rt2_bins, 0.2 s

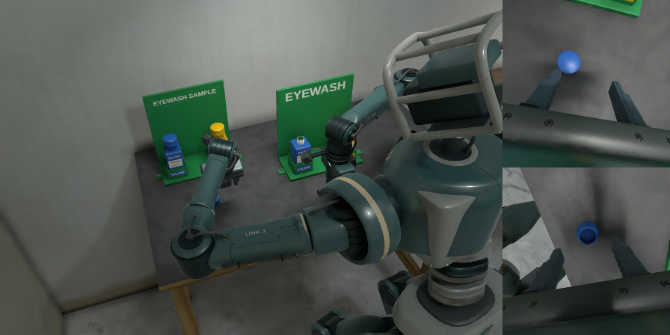R 295 51 93, 0 -1 -100, 97 -23 0, 68. L 499 301 92, 40 -11 -91, -26 -96 1, 69. Base. Camera -393 670 997, 66 -35 -66, -51 -86 -6

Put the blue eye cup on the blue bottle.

0 128 128 128 128 128 128 98 130 147 124 129 128 132 95 128 128 128
